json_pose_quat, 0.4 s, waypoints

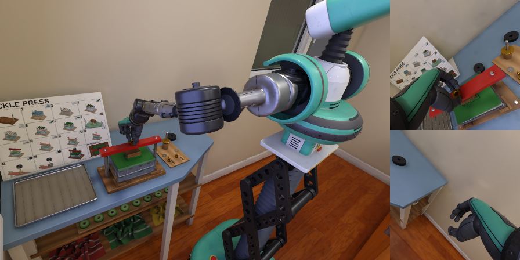R 446 -217 154, -1 0 -100, 98 18 0, 18, tips 15 30 125, 24 63 125, 6 63 126, -10 40 66, -21 39 60. L 430 467 177, -3 6 -100, -100 4 3, 16, tips 15 -31 124, 23 -61 125, 6 -63 126, -10 -43 56, -22 -41 51. Base. Camera -253 808 718, 60 -61 -52, -63 -76 15
{"right": {"position": [0.446, -0.217, 0.154], "rotation": [0.003, -0.639, -0.769, 0.000], "gripper": 0.018, "thumb": [0.015, 0.030, 0.125], "index": [0.024, 0.063, 0.125], "middle": [0.006, 0.063, 0.126], "ring": [-0.010, 0.040, 0.066], "little": [-0.021, 0.039, 0.060]}, "left": {"position": [0.430, 0.467, 0.177], "rotation": [0.009, -0.693, 0.720, 0.031], "gripper": 0.016, "thumb": [0.015, -0.031, 0.124], "index": [0.023, -0.061, 0.125], "middle": [0.006, -0.063, 0.126], "ring": [-0.010, -0.043, 0.056], "little": [-0.022, -0.041, 0.051]}, "base": [0.000, 0.000, 0.000]}

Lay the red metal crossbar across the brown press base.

{"right": {"position": [0.447, -0.217, 0.154], "rotation": [0.000, -0.639, -0.769, 0.001], "middle": [0.006, 0.064, 0.125]}, "left": {"position": [0.429, 0.467, 0.173], "rotation": [0.013, -0.693, 0.720, 0.024], "gripper": 0.002, "thumb": [0.017, -0.051, 0.117], "index": [0.022, -0.052, 0.122], "middle": [0.005, -0.053, 0.122], "little": [-0.021, -0.041, 0.051]}}
